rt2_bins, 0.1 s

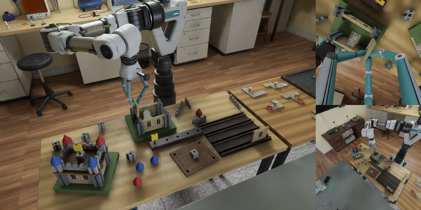R 385 -391 164, -10 3 -99, -18 -98 -1, 4, tips 0 -12 199, 6 4 198, -5 4 198. Base. Camera 1082 -665 720, -69 38 -61, 51 86 -4

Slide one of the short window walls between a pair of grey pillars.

0 128 128 127 128 128 128 255 128 128 128 128 128 128 128 128 128 128 128 128
